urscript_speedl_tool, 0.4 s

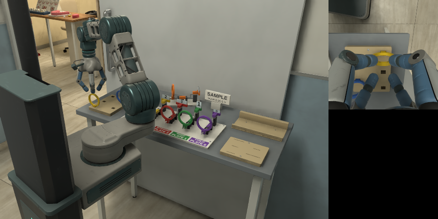R -341 565 1335, 0 100 0, -24 0 97, 36, tips 0 -27 158, 28 0 157, 0 27 157, -27 0 158. Base. Camera 682, 0 45 89, 100 -1 0

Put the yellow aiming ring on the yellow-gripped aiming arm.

speedl(in_tool([-0.002, 0.006, 0.072, 0.00, 0.00, 0.02]), a=5)
rq_move(198)
set_thumb([0.000, 0.000, 0.000])
set_index([0.000, 0.000, 0.000])
set_middle([0.000, 0.000, 0.000])
set_ring([0.000, 0.000, 0.000])
set_base([0.000, 0.000, 0.000])
